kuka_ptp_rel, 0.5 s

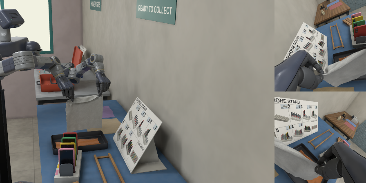R joints 18 109 -96 107 70 -96 130, 473 -62 267, 14 11 -98, 77 -63 4, 0, tips 15 38 125, 16 53 126, 6 45 63, -10 43 56, -22 42 51. L joints 26 68 -48 74 67 -82 -4, 595 84 265, -9 -16 -98, -77 64 -4, 0, tips 10 -42 122, 17 -51 123, 7 -45 63, -10 -43 56, -22 -42 51. Torso joints 606. Base. Camera 1176 -1644 820, -19 94 -28, 98 21 4

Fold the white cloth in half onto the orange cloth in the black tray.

R: PTP_REL {A1 7.53, A2 -0.46, A3 0.45, A4 4.21, A5 -0.86, A6 -4.10, A7 4.79}
L: PTP_REL {A1 -11.90, A2 3.60, A3 0.26, A4 -11.99, A5 3.06, A6 5.07, A7 -7.68}
